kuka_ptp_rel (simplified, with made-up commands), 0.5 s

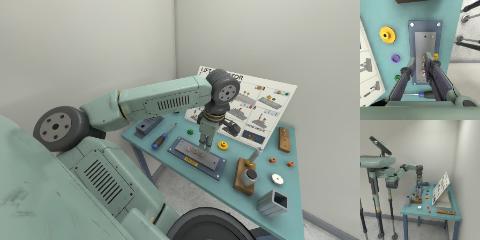R joints -91 106 65 132 61 97 44, 520 108 95, 0 0 -100, -100 0 0, 21. Torso joints 601. Base. Camera 226 45 486, 62 40 -68, 54 -84 0

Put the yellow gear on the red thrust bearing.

PTP_REL {A1 15.04, A2 1.43, A3 10.40, A4 -8.07, A5 6.19, A6 -4.89, A7 -4.71}
